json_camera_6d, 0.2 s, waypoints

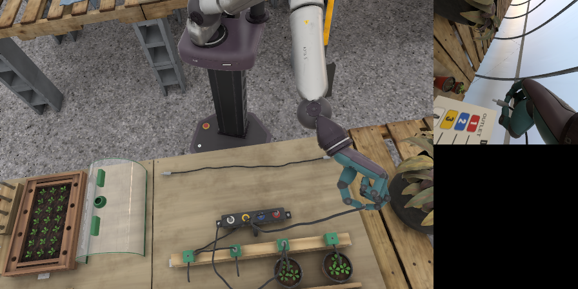R 311 142 588, -10 99 -8, 94 7 -32, 0, tips 18 36 105, 19 56 108, 6 45 62, -10 43 56, -22 42 51. Base. Camera 958, -11 -48 -87
{"arm": {"position": [0.311, 0.142, 0.588], "rotation": [0.314, 0.109, 0.943, 0.944, 0.069, -0.322], "gripper": 0.000, "thumb": [0.018, 0.036, 0.105], "index": [0.019, 0.056, 0.108], "middle": [0.006, 0.045, 0.062], "ring": [-0.010, 0.043, 0.056], "little": [-0.022, 0.042, 0.051]}, "base": [0.000, 0.000, 0.000]}

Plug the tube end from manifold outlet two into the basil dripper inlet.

{"arm": {"position": [0.313, 0.191, 0.643], "rotation": [0.247, 0.201, 0.948, 0.962, 0.069, -0.265], "gripper": 0.000, "thumb": [0.020, 0.053, 0.096], "index": [0.022, 0.039, 0.097], "middle": [0.006, 0.045, 0.063], "ring": [-0.010, 0.042, 0.056], "little": [-0.022, 0.042, 0.051]}, "base": [0.000, 0.000, 0.000]}
